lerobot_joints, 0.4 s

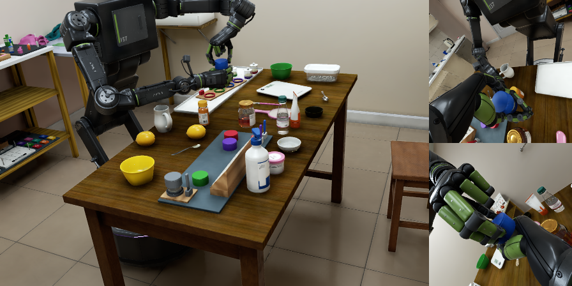R joints 38 13 -70 90 37 -2 93, 427 206 964, -23 97 0, 97 23 -1, 0, tips 16 48 119, 22 59 124, 3 45 120, -12 53 121, -28 55 109. L joints 84 43 -79 87 123 -90 -80, 437 159 1011, -1 -1 -100, 58 82 -1, 43, tips 2 -17 123, 25 -73 125, 8 -77 126, -10 -43 56, -22 -41 51. Torso joints 437. Base. Camera 1586 -1137 1514, -61 65 -45, 75 65 -9
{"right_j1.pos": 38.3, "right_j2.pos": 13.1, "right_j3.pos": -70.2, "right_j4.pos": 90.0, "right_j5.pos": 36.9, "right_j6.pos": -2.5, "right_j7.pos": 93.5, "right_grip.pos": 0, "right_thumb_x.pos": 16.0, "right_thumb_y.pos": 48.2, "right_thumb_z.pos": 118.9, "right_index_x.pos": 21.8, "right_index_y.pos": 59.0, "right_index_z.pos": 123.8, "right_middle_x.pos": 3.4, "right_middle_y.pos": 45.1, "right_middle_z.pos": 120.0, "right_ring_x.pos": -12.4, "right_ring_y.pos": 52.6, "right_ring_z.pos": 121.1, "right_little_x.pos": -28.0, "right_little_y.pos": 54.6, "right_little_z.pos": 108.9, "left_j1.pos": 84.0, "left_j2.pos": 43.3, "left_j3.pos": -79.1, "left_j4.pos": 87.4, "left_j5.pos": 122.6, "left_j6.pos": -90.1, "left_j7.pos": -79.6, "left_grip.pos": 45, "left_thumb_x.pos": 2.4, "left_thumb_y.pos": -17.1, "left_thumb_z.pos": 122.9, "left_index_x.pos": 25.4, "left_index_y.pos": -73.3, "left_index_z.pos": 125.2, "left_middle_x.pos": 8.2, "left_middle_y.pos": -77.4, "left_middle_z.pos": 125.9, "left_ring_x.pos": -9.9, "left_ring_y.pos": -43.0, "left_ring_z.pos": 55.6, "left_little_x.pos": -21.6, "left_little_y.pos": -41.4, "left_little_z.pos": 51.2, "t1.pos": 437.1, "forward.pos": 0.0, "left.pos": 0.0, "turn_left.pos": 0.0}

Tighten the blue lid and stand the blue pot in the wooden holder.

{"right_j1.pos": 39.3, "right_j2.pos": 13.4, "right_j3.pos": -71.3, "right_j4.pos": 89.8, "right_j5.pos": 37.4, "right_j6.pos": -1.8, "right_j7.pos": 93.8, "right_grip.pos": 33, "right_thumb_x.pos": 15.2, "right_thumb_y.pos": 24.1, "right_thumb_z.pos": 123.9, "right_index_x.pos": 21.3, "right_index_y.pos": 77.7, "right_index_z.pos": 125.0, "right_middle_x.pos": 2.5, "right_middle_y.pos": 65.9, "right_middle_z.pos": 124.1, "right_ring_x.pos": -12.9, "right_ring_y.pos": 66.3, "right_ring_z.pos": 121.2, "right_little_x.pos": -28.7, "right_little_y.pos": 70.1, "right_little_z.pos": 109.0, "left_j1.pos": 84.2, "left_j2.pos": 42.9, "left_j3.pos": -79.1, "left_j4.pos": 87.1, "left_j5.pos": 122.6, "left_j6.pos": -90.5, "left_j7.pos": -80.0, "left_grip.pos": 30, "left_thumb_x.pos": 13.2, "left_thumb_y.pos": -39.3, "left_thumb_z.pos": 118.9, "left_index_x.pos": 23.2, "left_index_y.pos": -63.8, "left_index_z.pos": 123.1, "left_middle_x.pos": 6.5, "left_middle_y.pos": -62.0, "left_middle_z.pos": 120.8, "left_ring_x.pos": -10.1, "left_ring_y.pos": -42.5, "left_ring_z.pos": 55.8, "left_little_x.pos": -21.1, "left_little_y.pos": -41.4, "left_little_z.pos": 51.3, "t1.pos": 437.2, "forward.pos": 0.0, "left.pos": 0.0, "turn_left.pos": 0.0}
